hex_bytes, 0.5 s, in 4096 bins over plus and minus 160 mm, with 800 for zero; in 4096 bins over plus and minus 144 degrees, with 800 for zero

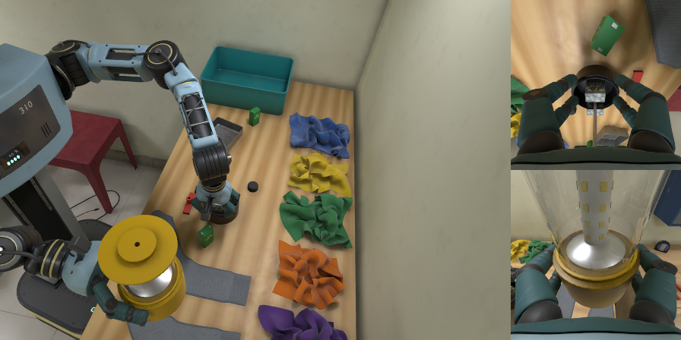R -135 570 233, 96 26 -11, -12 1 -99, 97, tips 19 -56 131, 19 58 131, -19 57 132, -19 -56 131. L -47 763 526, 3 98 17, -98 0 18, 49, tips 19 32 131, 19 -33 131, -19 -34 131, -19 35 131. Base. Camera 847, 6 75 66, 100 -8 0

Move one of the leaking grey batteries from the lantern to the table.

80080080080080080042980080080080080080081A80D8008008008007EB7F68CB8008008008FC800800800800800800800800800800800800800800800
